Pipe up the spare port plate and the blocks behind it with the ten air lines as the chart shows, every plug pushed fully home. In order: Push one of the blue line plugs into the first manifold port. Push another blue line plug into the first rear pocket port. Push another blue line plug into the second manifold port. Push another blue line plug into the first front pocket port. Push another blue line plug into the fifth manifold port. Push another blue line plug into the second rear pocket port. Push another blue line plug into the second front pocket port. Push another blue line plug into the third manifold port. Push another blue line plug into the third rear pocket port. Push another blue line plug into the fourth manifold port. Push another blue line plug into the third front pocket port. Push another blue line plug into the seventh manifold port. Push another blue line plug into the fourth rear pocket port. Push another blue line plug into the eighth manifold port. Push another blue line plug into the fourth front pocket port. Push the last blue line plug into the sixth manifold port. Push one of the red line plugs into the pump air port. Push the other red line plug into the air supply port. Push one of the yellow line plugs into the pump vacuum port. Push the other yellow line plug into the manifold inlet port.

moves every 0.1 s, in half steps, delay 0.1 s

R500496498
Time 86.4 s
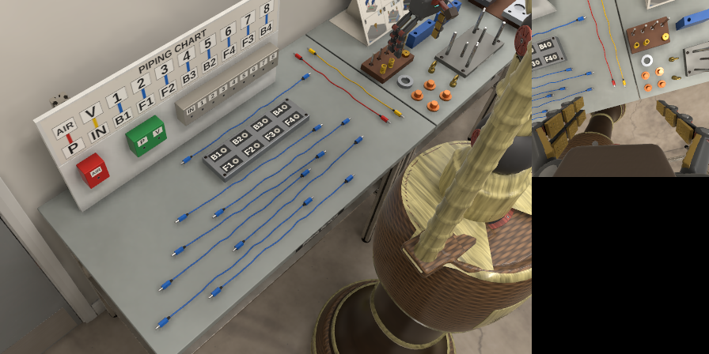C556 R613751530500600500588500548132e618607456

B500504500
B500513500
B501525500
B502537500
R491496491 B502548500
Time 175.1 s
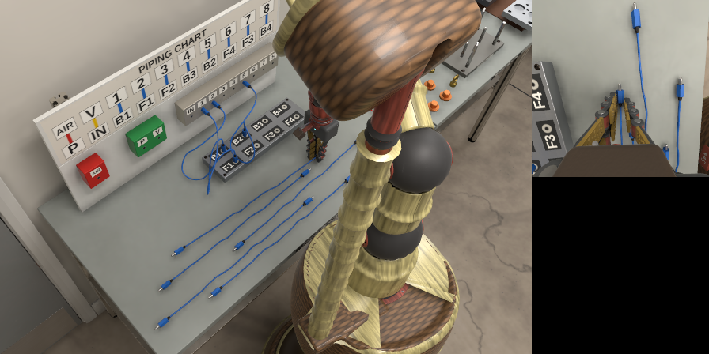C556 R548818486504600502562499422013e557659430

R488452497479510510500
R484452499467516515500
R478458498456522522500
R474462500451526530500
R472464500453526538500
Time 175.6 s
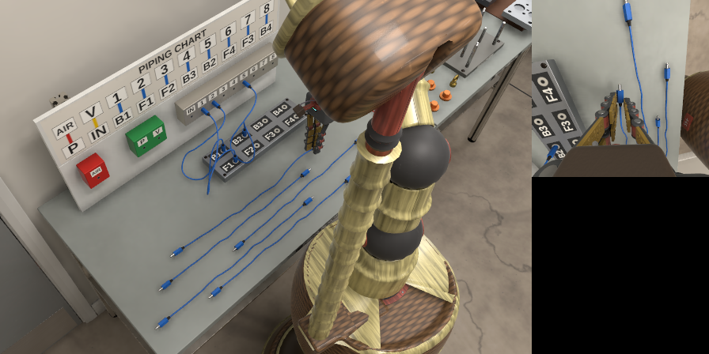C556 R544806485489597477552485416013e561659438

R472464498458526545500
R472464498466528549500
R472466498472532552500
R470472499477534554500
R468480501483536557500
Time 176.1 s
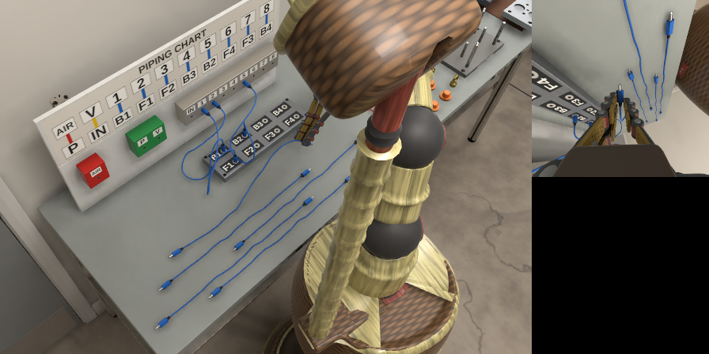C556 R536798486444571457538476411013e573668449

R466490503491538555500
R466500503497540554500
R466506503504544552500
R465510505510546549500
R465512505514548543500
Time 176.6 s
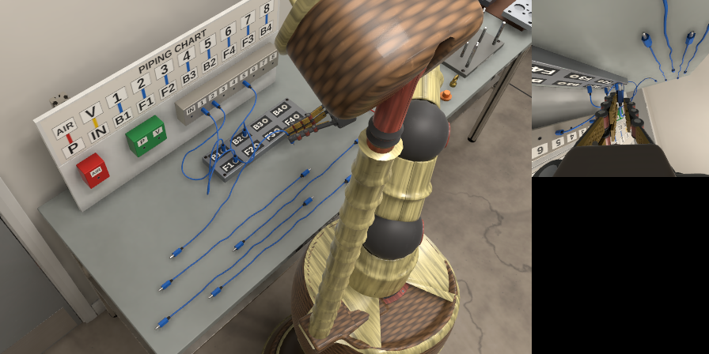C556 R528797488410537478518485403013e582679454

R465512505517548538500
R463514505516542529500
R459516507512532521500
R453516508507520513500
R449516508503512506500
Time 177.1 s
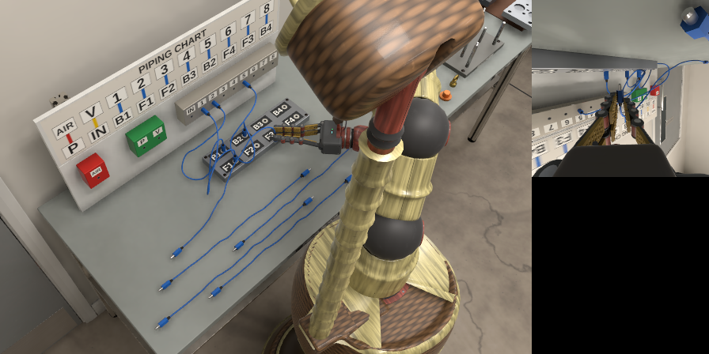C556 R518801490402508516483499401013e582693456

R451514506
R460512503
R472508502
R482504500
R490500499
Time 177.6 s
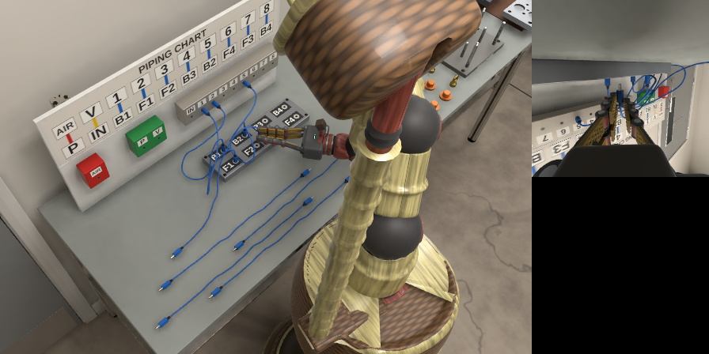C556 R507805493402505522478500402013e574699459

Re493510485
Re496510482
hold
hold
R500502498502500500500
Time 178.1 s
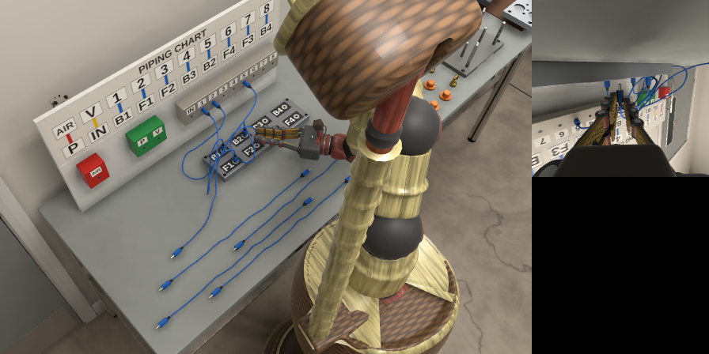C556 R506805493403505522478500402013e572699457

R500508496504500500500
R500512496
R500514496502500500500
R500516496
R500516498
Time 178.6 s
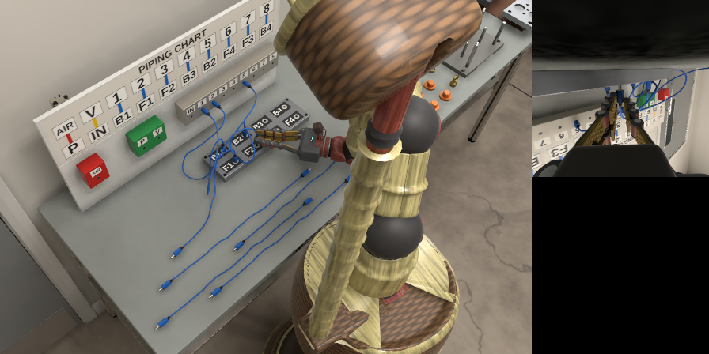C556 R506808493402504522478502402013e573702458

R498518498
R498516498
R498518498498500496500
R498516498499500494500
hold
